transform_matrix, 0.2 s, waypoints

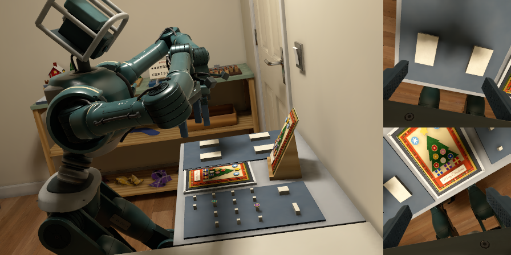R 331 -106 167, -2 2 -100, -34 -94 -1, 110. L 375 116 122, -1 0 -100, 0 -100 0, 110. Base. Camera 388 -1293 535, -5 95 -30, 99 0 -15
right matrix: 0.939 -0.345 -0.017 0.331 -0.344 -0.939 0.018 -0.106 -0.022 -0.011 -1.000 0.167; gripper: 0.110
left matrix: 1.000 -0.002 -0.006 0.375 -0.002 -1.000 -0.001 0.116 -0.006 0.001 -1.000 0.122; gripper: 0.110
base: 0.000 0.000 0.000

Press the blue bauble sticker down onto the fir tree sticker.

done
